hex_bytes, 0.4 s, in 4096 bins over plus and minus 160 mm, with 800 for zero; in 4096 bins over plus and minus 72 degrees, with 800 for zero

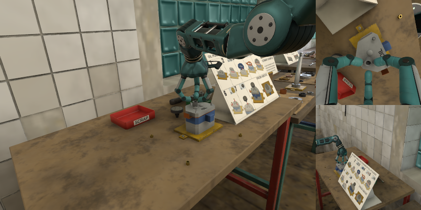R 119 234 667, 1 100 -1, -32 -1 -95, 30, tips 0 -23 137, 20 12 137, -20 12 137. Base. Camera 346, -3 34 94, 100 8 0

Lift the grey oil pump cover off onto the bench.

8007F68E5800800800CEA8008198017E97F18018177F1800800800800
